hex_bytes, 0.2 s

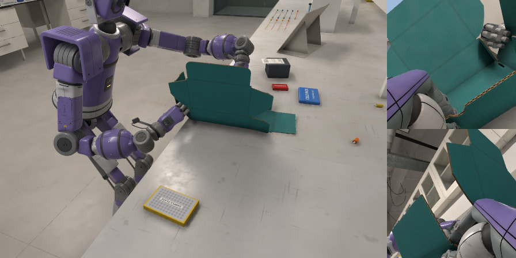R -61 521 973, 37 5 93, 71 -65 -25, 0, tips 16 39 124, 21 50 125, 7 52 125, -12 53 119. L 165 517 1055, -6 97 -22, 26 22 94, 0, tips 15 -37 124, 21 -49 125, 5 -50 125, -13 -50 122. Base. Camera 1479, -1 55 83, 100 2 0

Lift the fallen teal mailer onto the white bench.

7FF7DF804800800800FFF7BF71B8B38158798508008508367F882C81A800800800800800800FFE800800800800800800800800800800800800800800800
